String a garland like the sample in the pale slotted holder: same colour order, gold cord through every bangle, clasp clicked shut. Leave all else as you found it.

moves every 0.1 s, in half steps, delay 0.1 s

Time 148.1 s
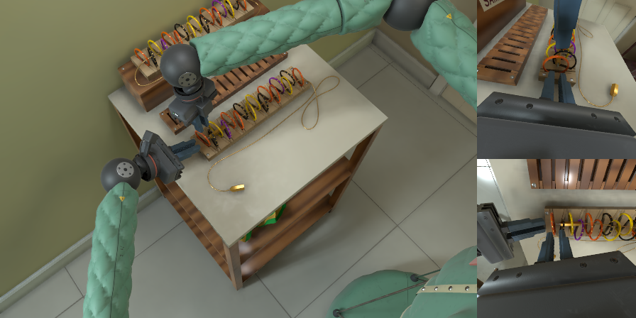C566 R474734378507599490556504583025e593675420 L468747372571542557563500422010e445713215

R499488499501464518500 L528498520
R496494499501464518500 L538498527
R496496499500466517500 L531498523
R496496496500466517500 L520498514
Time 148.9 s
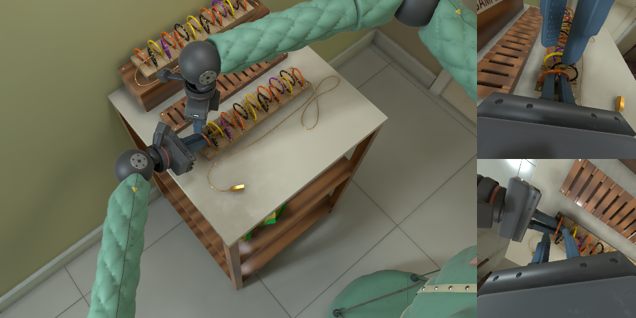C566 R471732377488599489508512599026e598679424 L475748377571542557563500422004e445714220

R493504487501466518500
R490502487500466517500 L496496493
R490502484500466517500e494528500 L483494480
R490506481501466518500 L472492468
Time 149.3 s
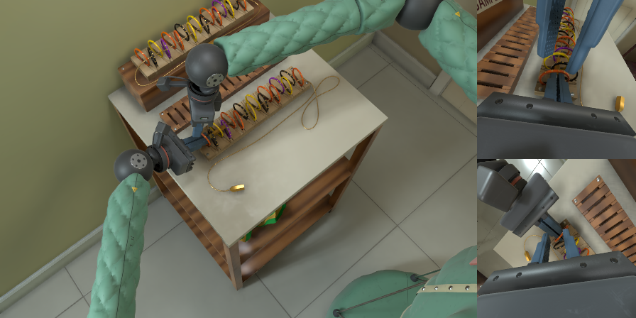C566 R468733374477596484478510597026e600686426 L474748376571542557563500422003e445714218

R492506480501464518500 L467490466e502498482
R492508480500464517500 L464488465
R490508479500466517500 L464484465
R489510477500468517500 L464484465
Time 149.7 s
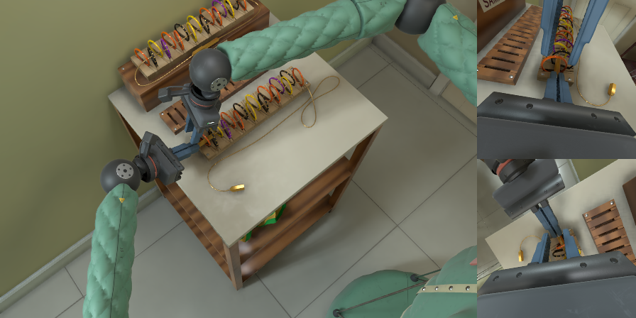C566 R466736370470593478452505588026e601692427 L466746369571542557563500422003e445712211

R492508480501472516500 L465484467
R495506486500480511500 L475488474
R499504493 L486492486
R503504497 L496494496
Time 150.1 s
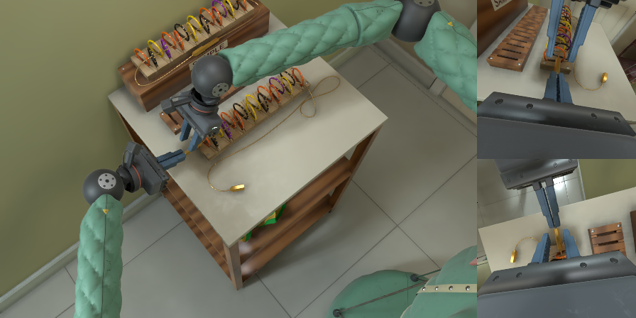C566 R464738367466590472437500578026e601697427 L460744363571542557563500422003e446712207

hold
hold
hold
hold
R503516500
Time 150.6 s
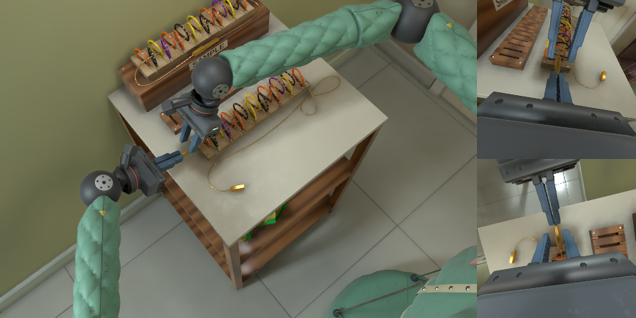C566 R464739366466590472437500578026e601697427 L459744362571542557563500422003e446712207

R503536500
R503546500501500501500e493526496
R503544500 Le498502513
R503526500
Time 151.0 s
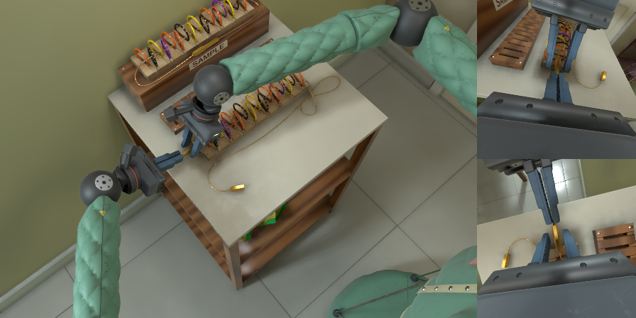C566 R464747367465590473437500578026e601700427 L459744363571542557563500422003e446712207

hold
R504500499
hold
R501496499500500500474
hold
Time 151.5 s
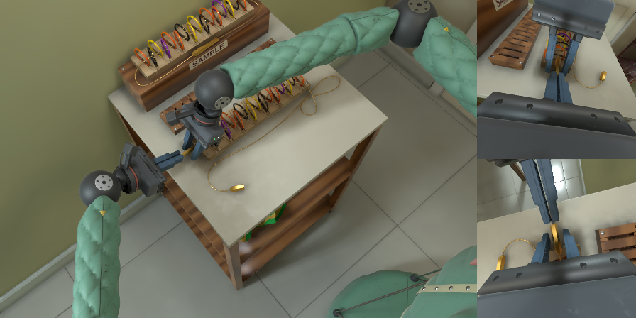C566 R464749366465590473437499578026e601701427 L459744362571542557563500422003e446711207

R503496500
hold
hold
hold
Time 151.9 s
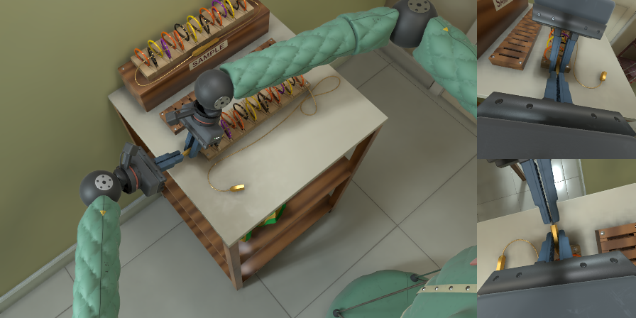C566 R464749366465590473437500578010e601701427 L459744363571542557563500422003e446711207

hold
hold
L501496499500500500513
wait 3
L496494493
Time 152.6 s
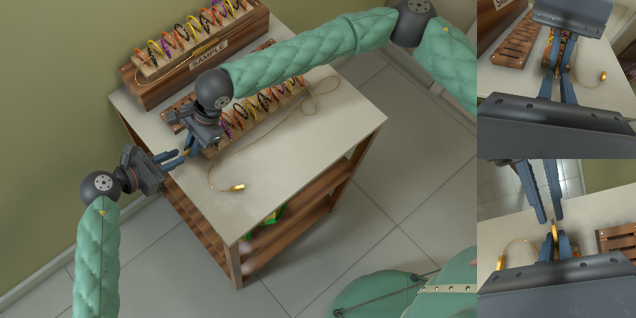C566 R464749367465590473437500578010e601701427 L459744362571542557563500422016e446711207

L483490483
L483488471500502503514
L502488462497504506500
L530492459494508511500
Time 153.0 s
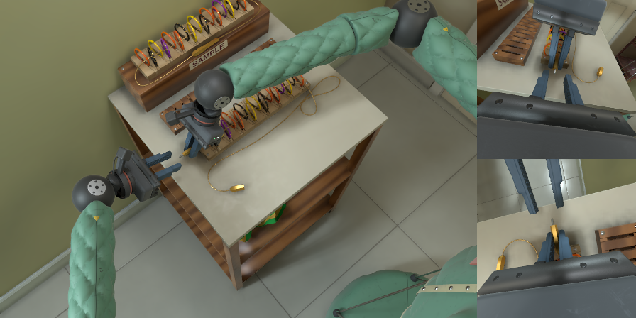C566 R464749366465590473437500578010e601701427 L457742357571544555561501421030e446710203

L554496464491516520500
L573500471490520524500e496478513
L577502473488522525500
R503498500497500497500 L574502473488522525500
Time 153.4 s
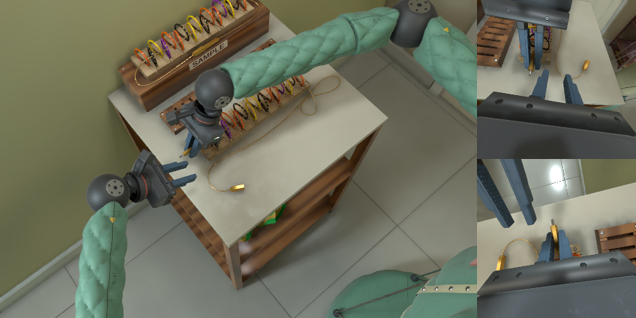C566 R464749367465590473437500578010e601701427 L468743351570556545552503415030e447706201

R501496499492500494500 L571502473488522525500
R501496499489500491500 L573504474487522527500
R501496501487500490500 L567506480488522525500
R503496500490500493500 L561506485490522527500e492480541
